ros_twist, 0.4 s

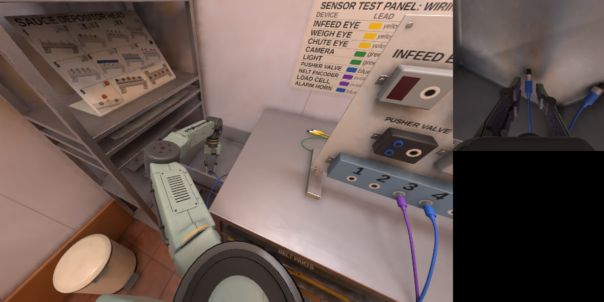R 727 188 665, -43 3 -90, 30 -94 -17, 29. Base. Head 10 45. Camera 236 14 1315, 70 12 -71, 17 -99 0

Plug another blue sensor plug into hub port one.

twist: {linear: {x: -0.009, y: 0.002, z: -0.020}, angular: {x: 0.00, y: 0.01, z: 0.00}}
gripper: {position: 0.029}
cmd_vel: {linear: {x: 0.000, y: 0.000}, angular: {z: 0.000}}
head: {pan: 0.00, tilt: 0.00}
